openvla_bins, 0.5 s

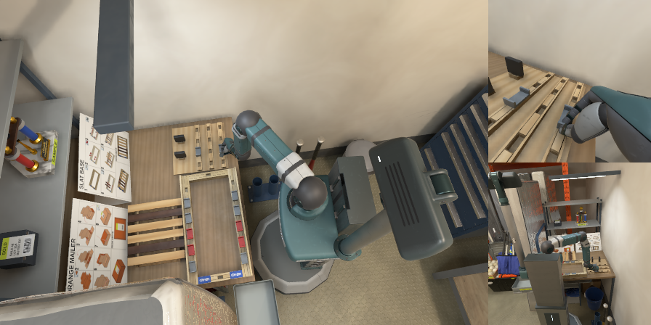R -116 -62 1775, -42 43 80, -8 -90 44, 0, tips 15 38 124, 17 53 125, 6 44 67. Base. Camera 1640, -3 -40 -91

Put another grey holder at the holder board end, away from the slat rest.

134 138 98 120 129 128 0 128 125 129 127 130 129 128 128 129 128 128 128
